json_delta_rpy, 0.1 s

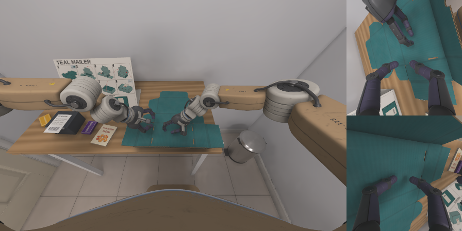R 416 25 890, 0 54 -84, 0 84 54, 27, tips 0 -24 146, 0 19 146. L 415 106 978, 40 -41 -82, -82 24 -51, 25, tips 0 20 146, 0 -21 146. Base. Head 0 52. Camera 92 2 1436, 62 0 -79, 0 -100 0

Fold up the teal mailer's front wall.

{"right": {"position": {"x": 2.4, "y": -5.4, "z": 11.7}, "rotation": {"roll": -0.2, "pitch": -0.4, "yaw": -0.5}, "grip": 0.43}, "left": {"position": {"x": 10.8, "y": 14.4, "z": -4.8}, "rotation": {"roll": 4.8, "pitch": -3.9, "yaw": -5.6}}}
